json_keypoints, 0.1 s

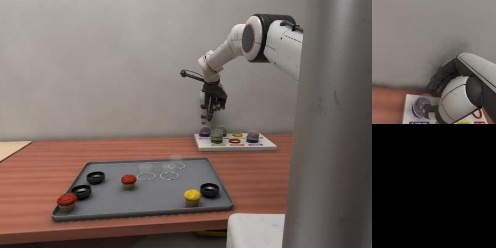R 942 187 907, 10 11 -99, 95 -30 7, 33, tips 22 39 177, 34 93 178, 9 94 178, -14 57 94, -30 56 84. Base. Camera -215 249 1143, 97 2 -22, 3 -100 0
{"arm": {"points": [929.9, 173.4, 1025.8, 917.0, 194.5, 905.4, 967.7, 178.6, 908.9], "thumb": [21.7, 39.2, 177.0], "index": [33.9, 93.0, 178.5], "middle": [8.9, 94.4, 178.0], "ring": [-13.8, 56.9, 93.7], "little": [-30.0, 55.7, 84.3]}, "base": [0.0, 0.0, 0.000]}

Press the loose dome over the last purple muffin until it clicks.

{"arm": {"points": [928.4, 175.1, 1026.0, 927.5, 192.2, 906.0, 958.8, 181.2, 908.9], "thumb": [21.8, 50.6, 177.0], "index": [33.9, 82.6, 178.5], "middle": [8.9, 83.1, 178.0], "ring": [-13.8, 56.9, 93.9], "little": [-29.7, 55.8, 84.3]}, "base": [0.0, 0.1, 0.000]}
